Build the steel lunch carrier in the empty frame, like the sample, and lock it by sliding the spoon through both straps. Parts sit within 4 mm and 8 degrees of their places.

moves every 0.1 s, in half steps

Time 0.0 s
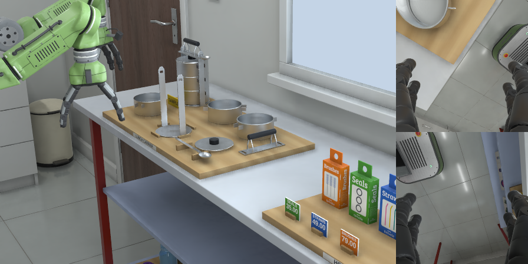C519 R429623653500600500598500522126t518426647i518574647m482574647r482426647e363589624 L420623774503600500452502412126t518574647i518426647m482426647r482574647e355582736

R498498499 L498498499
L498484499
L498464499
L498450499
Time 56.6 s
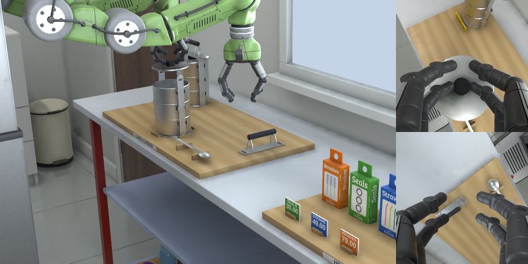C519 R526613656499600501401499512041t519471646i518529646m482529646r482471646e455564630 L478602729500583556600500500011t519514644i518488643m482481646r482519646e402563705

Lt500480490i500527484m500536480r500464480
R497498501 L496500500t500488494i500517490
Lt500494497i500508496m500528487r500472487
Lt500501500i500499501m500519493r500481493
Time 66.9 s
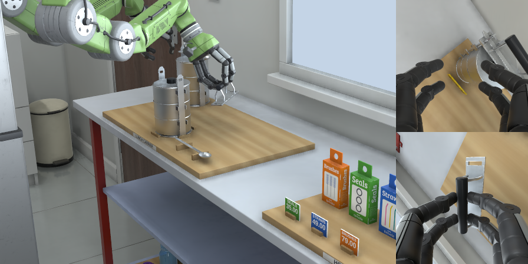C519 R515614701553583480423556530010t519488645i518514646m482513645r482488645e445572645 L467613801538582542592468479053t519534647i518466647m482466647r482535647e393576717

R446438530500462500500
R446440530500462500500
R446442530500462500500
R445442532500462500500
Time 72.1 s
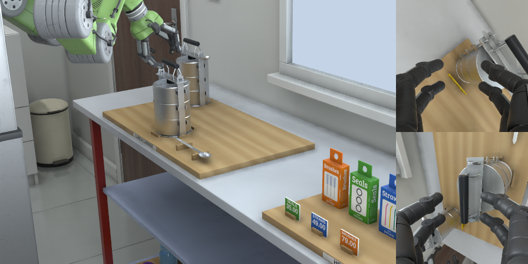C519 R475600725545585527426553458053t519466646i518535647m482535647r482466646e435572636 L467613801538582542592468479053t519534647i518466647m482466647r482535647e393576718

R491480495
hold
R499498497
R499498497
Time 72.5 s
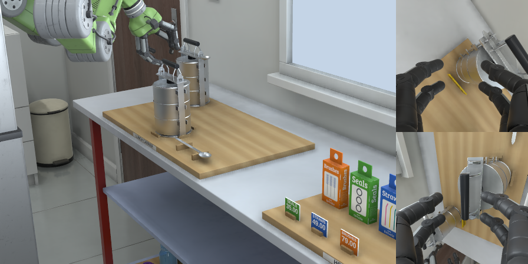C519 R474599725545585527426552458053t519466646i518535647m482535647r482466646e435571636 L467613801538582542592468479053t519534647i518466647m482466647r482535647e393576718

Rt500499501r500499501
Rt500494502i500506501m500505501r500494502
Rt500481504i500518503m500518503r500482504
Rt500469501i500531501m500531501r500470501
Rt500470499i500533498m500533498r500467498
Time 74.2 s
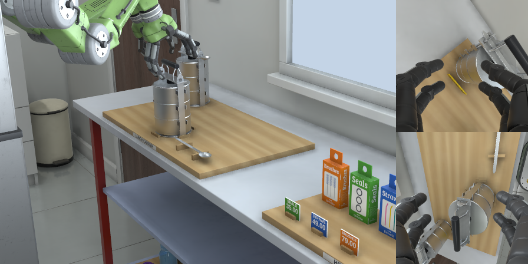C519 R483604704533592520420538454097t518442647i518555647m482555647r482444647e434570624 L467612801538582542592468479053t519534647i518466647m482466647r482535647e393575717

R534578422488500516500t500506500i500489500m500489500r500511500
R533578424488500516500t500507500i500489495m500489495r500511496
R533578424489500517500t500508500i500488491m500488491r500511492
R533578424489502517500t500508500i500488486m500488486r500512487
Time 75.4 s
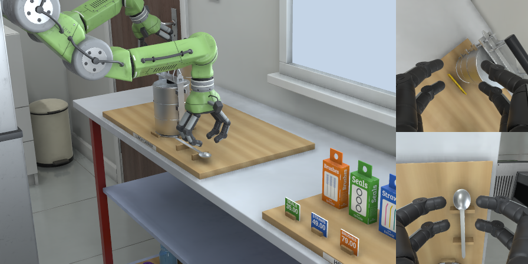C519 R501647663500600500413500450037t518473631i518526631m482526631r482475631e435577623 L467613801538582542592468479053t519534647i518466647m482466647r482535647e393575717

R498498499t500497499i500499500m500499500r500500499
Rt500502498r500499501
Rt500503498r500495502
hold
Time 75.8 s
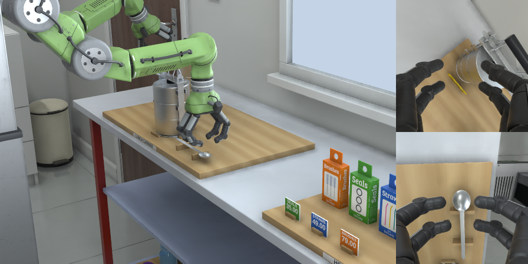C519 R501648662500600500413500450035t518473631i518524631m482524631r482476630e435577623 L467613801538582542592468479053t519534647i518466647m482466647r482535647e393575717

R500500500i500501500m500501500
R500500500
hold
hold
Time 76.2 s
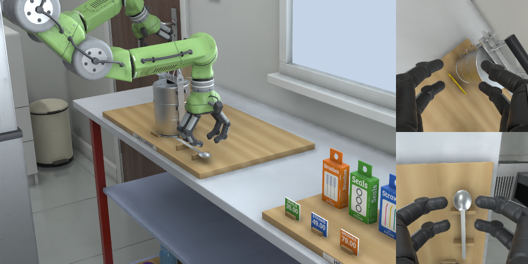C519 R501648663500600500413500450034t518475631i518525631m482525631r482475631e435577623 L467613801538582542592468479053t519534647i518466647m482466647r482535647e393575717

R498510499
R497522501
R497534501
R498538499
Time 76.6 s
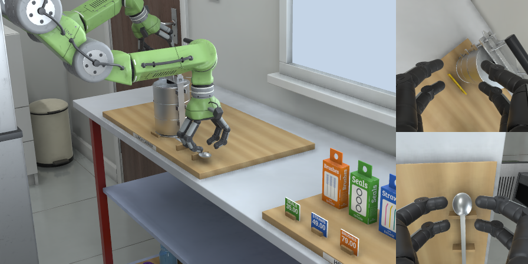C519 R501652663500600500413500450034t518475631i518525631m482525631r482475631e435579624 L467613801538582542592468479053t519534647i518466647m482466647r482535647e393575717

R498532499
R498522499500500500500
hold
hold
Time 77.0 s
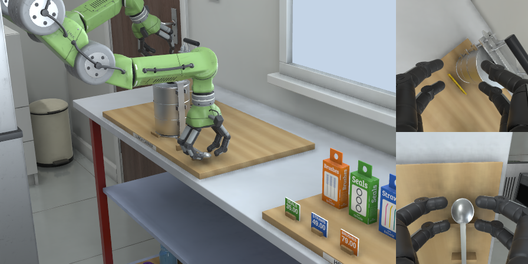C519 R501657663500600500413500450034t518475631i518525631m482525631r482475631e436580624 L467613801538582542592468479053t519534647i518466647m482466647r482535647e393575717

hold
hold
Rt500503500i500497500m500497500r500503500
Rt500509500i500492500m500492500r500508500
Rt500512500i500488500m500488500r500512500
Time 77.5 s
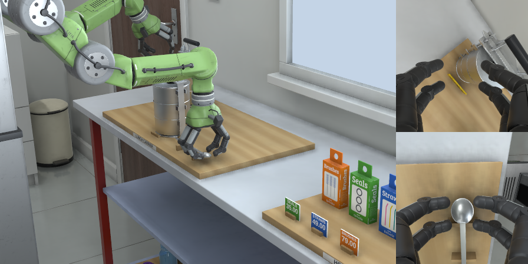C519 R501657663500600500413500450025t518480631i518521631m482521631r482479631e436580624 L467613801538582542592468479053t519534647i518466647m482466647r482535647e393575717

Rt500510500r500511500
Rt500498499i500498499m500498499r500502499
Rt500498499i500499499m500499499r500501499
R499496497t500498499
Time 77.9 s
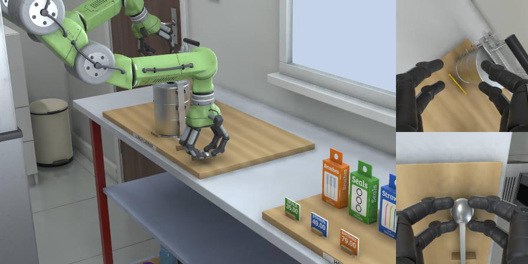C519 R501657663500600500413500450016t518483630i518515630m482515630r482485630e436580624 L467613801538582542592468479053t519534647i518466647m482466647r482535647e393575717

R503472499t500501499i500498499m500498499r500502499
R508446503t500502500i500498499m500497499
R516432505
R520432505i500498500e517474511 Le500502500
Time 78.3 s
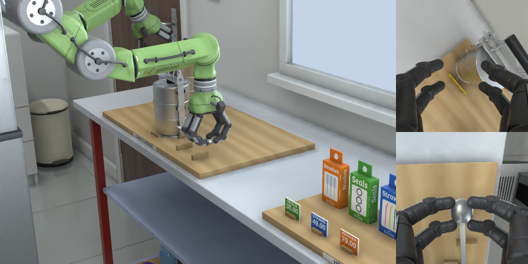C519 R503646664500600500413500450014t518484630i518514630m482514630r482485630e437578624 L467613801538582542592468479053t519534647i518466647m482466647r482535647e393575717

R524432508r500503499
R524432508
R524432508
R525434506i500498499
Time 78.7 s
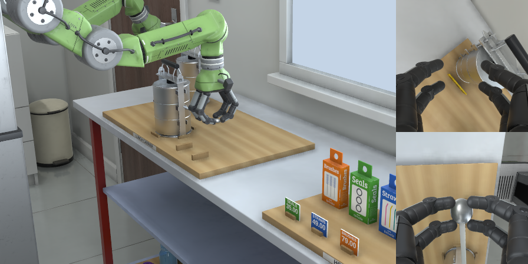C519 R509632665500600500413500450014t518484630i518514630m482514630r482485630e441573627 L467613801538582542592468479053t519534647i518466647m482466647r482535647e393575717

R522442506
R517452503
R508472503t500501499
hold
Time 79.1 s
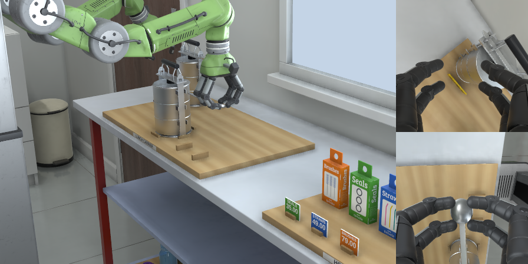C519 R512624666500600500413500450014t518484630i518514630m482514630r482485630e445569629 L467613801538582542592468479053t519534647i518466647m482466647r482535647e393575717

hold
hold
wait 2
R498500496
hold
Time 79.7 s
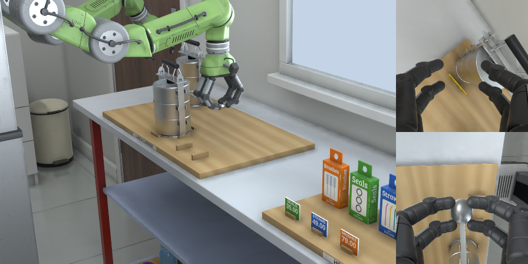C519 R512624666500600500413500450014t518484630i518514630m482514630r482485630e445569629 L467613801538582542592468479053t519534647i518466647m482466647r482535647e393575717

hold
hold
R493474507500502500500
R487454518502504501500
R481458531e502494508
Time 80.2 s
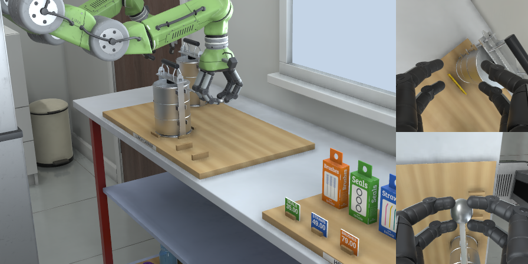C519 R511620668500600500413500451014t518484630i518514630m482514630r482485630e445567629 L467613801538582542592468479053t519534647i518466647m482466647r482535647e393575717

R476478535
R478490536
R482496529
R484500523
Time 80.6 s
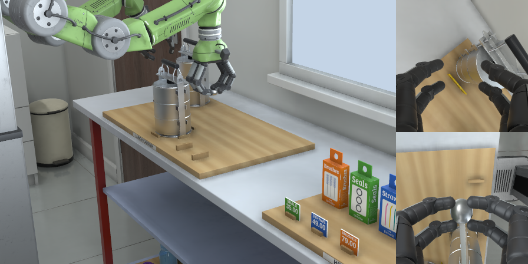C519 R507617675500600500412500452014t518484630i518514630m482514630r482485630e445568631 L467613801538582542592468479053t519534647i518466647m482466647r482535647e393576717

R487498518
R491498511
hold
hold
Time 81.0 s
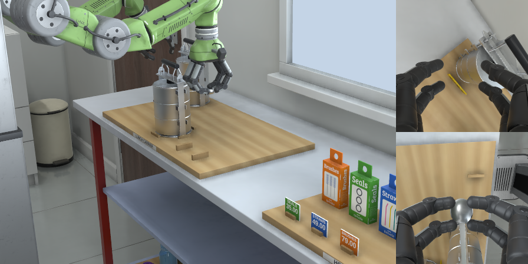C519 R505617678500600500412500452014t518484630i518514630m482514630r482485630e445568631 L467613801538582542592468479053t519534647i518466647m482466647r482535647e393576717

hold
R491498515
R479498534
R469498549
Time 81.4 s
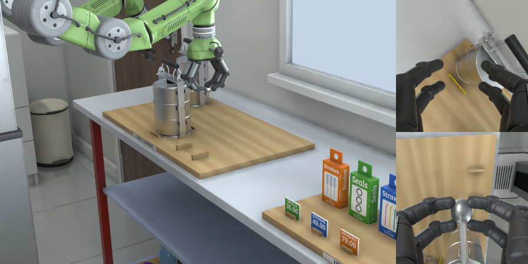C519 R502617683500600500412500452014t518484630i518514630m482514630r482485630e445568632 L467613801538582542592468479053t519534647i518466647m482466647r482535647e393576717

R464500558
R462500561
R462498561
R466498554
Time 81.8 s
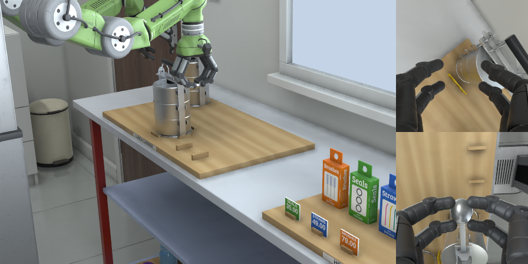C519 R496617694500600500412500452014t518484630i518514630m482514630r482485630e446569637 L467613801538582542592468479053t519534647i518466647m482466647r482535647e393576717

R472498546
R479498534
R484498526
R486500519
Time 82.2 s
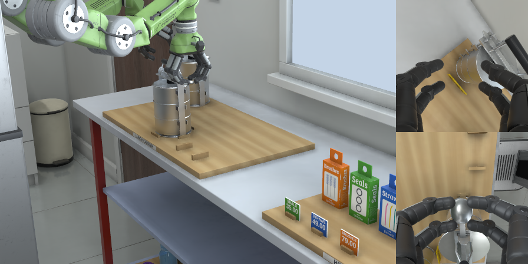C519 R491617703500600500412500452014t518484630i518514630m482514630r482485630e447569641 L467613801538582542592468479053t519534647i518466647m482466647r482535647e393576717

R487500518
R487500518
R489500514
R493500507
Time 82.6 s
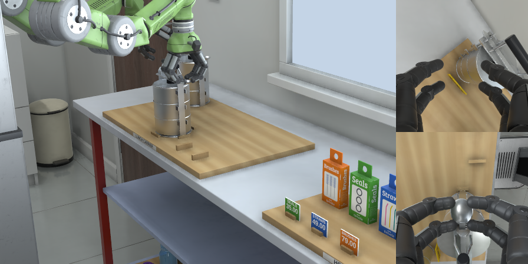C519 R489617707500600500412500452014t518484630i518514630m482514630r482485630e447569643 L467613801538582542592468479053t519534647i518466647m482466647r482535647e393576717

R496500502
hold
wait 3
R499498497
R500498496
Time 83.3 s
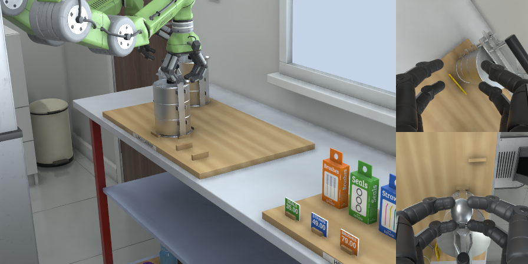C519 R489617707500600501412500452014t518484630i518514630m482514630r482485630e447569643 L467613801538582542592468479053t519534647i518466647m482466647r482535647e393576717

hold
R499498497
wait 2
Ri500499500m500499500r500501500
Rt500501500i500499500m500499500r500501500
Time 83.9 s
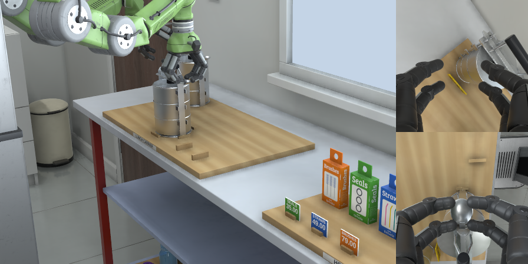C519 R489617707500600501412500452014t518484630i518514630m482514630r482485630e447569643 L467613801538582542592468479053t519534647i518466647m482466647r482535647e393576717

Rt500499500i500501500m500501500r500499500
Rt500498500i500502500m500502500r500498500
Rt500497500i500503500m500503500r500497500
Rt500496500i500504500m500504500r500496500
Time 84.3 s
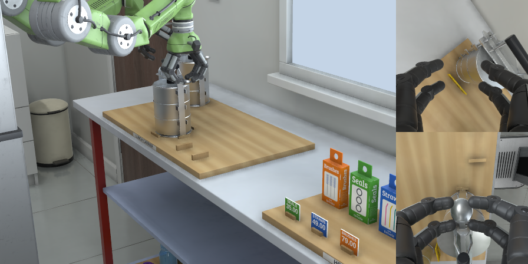C519 R489617707500600501412500452017t518483630i518516630m482516631r482483631e447569643 L467613801538582542592468479053t519534647i518466647m482466647r482535647e393576717

Rt500492501i500509500m500509500r500491500
Rt500492501i500509500m500509500
hold
Rt500498500r500497500
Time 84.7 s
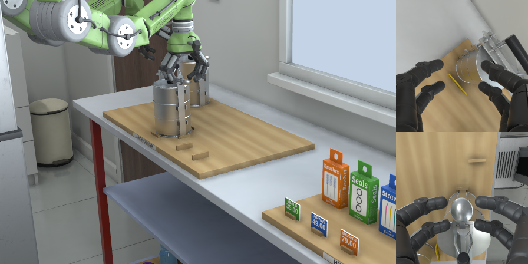C519 R489617707500600501412500452035t518474631i518525630m482525631r482475631e447569643 L467613801538582542592468479053t519534647i518466647m482466647r482535647e393576717

hold
hold
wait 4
R504482490501500498500
R509454477505500496500
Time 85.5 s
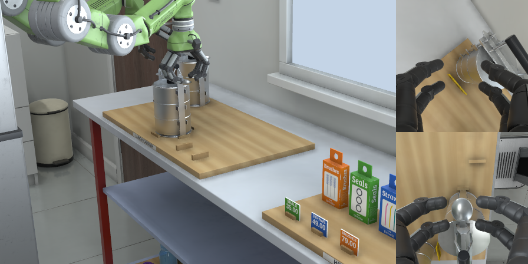C519 R490615706501600501412501452036t518474631i518526630m482526631r482474631e447569643 L467613801538582542592468479053t519534647i518466647m482466647r482535647e393576717

R516432463512500491500
R523424448523500486500
R521432447525500483500
R518446455521500485500
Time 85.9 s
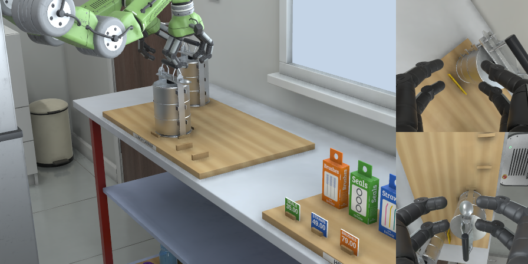C519 R494600697511598517413517453036t518474631i518526630m482526631r482474631e442568633 L467613801538582542592468479053t519534647i518466647m482466647r482535647e393576717

R512464472512500491500
R507484488505500496500
hold
R500500500500500500500
